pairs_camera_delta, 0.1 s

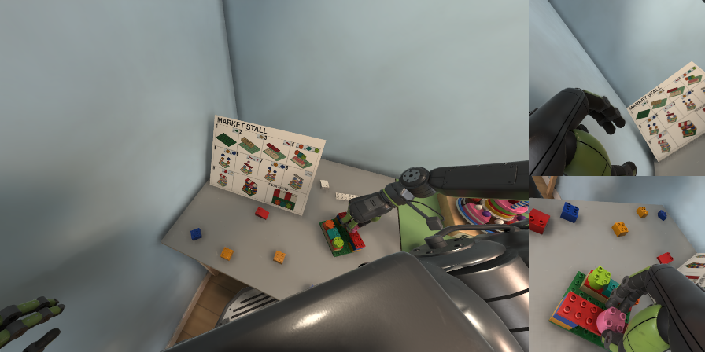R 301 167 587, 1 64 77, -99 13 -10, 23, tips 14 28 124, 25 65 125, 6 67 125, -10 43 56, -22 42 51. L -344 236 280, 33 -13 93, -29 93 23, 42, tips 15 -18 124, 24 -76 126, 6 -75 125, -10 -40 66, -21 -39 59. Base. Head -19 51. Camera 637, 0 -63 -77

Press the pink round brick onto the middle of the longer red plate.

R: position x=+0 y=+7 z=+6 rotation rx=-0.4 ry=+0.0 rz=+0.0 grip=-15 thumb thumb_x=+4 thumb_y=+36 thumb_z=-16 index index_x=-4 index_y=-19 index_z=-7 middle middle_x=+0 middle_y=-19 middle_z=-8 ring ring_x=+0 ring_y=-1 ring_z=+0 little little_x=+0 little_y=+0 little_z=+0 | L: position x=+0 y=+0 z=+0 thumb thumb_x=+0 thumb_y=+0 thumb_z=+0 index index_x=+0 index_y=-1 index_z=+0 middle middle_x=+0 middle_y=+0 middle_z=+0 ring ring_x=+0 ring_y=+0 ring_z=+0 little little_x=+0 little_y=+0 little_z=-1 | base forward=+0 left=+0 turn_left=+0.0
